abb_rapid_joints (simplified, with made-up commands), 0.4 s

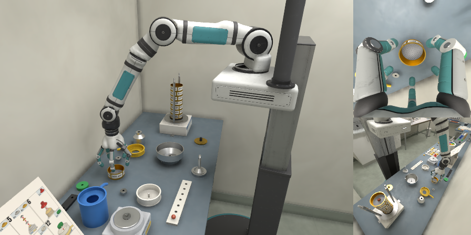R joints -25 77 73 0 30 16, 593 249 82, 0 0 -100, 99 15 0, 103, tips 0 -60 146, 56 -18 147, 35 48 146, -35 48 146, -56 -18 146. Torso joints 918. Base. Camera -40 1046 749, 34 -85 -41, -92 -38 1
MoveAbsJ [-24.9,76.9,73.4,0.0,29.7,16.1], v10, fine, tool0;
g_MoveTo 102.6;
Set_thumb [0.0,-59.5,146.5];
Set_index [56.3,-18.3,146.6];
Set_middle [35.0,47.9,146.5];
Set_ring [-34.6,47.9,146.5];
Set_little [-56.1,-18.0,146.4];
Set_torso [918.4];
Set_base [0.0,0.0,0.0];

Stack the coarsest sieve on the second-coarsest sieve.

MoveAbsJ [-24.8,78.8,71.7,0.0,29.5,16.0], v30, fine, tool0;
g_MoveTo 94.0;
Set_thumb [0.0,-54.5,146.5];
Set_index [51.3,-16.3,146.6];
Set_middle [32.0,43.9,146.5];
Set_ring [-31.6,43.9,146.4];
Set_little [-51.1,-17.0,146.4];
Set_base [0.0,-0.1,0.0];
